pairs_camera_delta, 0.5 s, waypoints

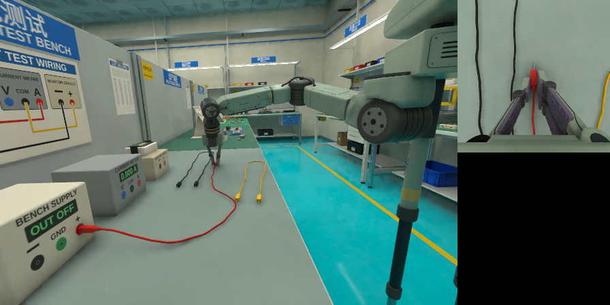R -60 36 944, 5 84 55, 100 -4 -4, 11. Base. Camera 265, -5 -97 -22

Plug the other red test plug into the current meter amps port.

position x=-4 y=-30 z=-20 rotation rx=-0.4 ry=-7.6 rz=-1.7 grip=-11 | base forward=+0 left=+0 turn_left=+0.0
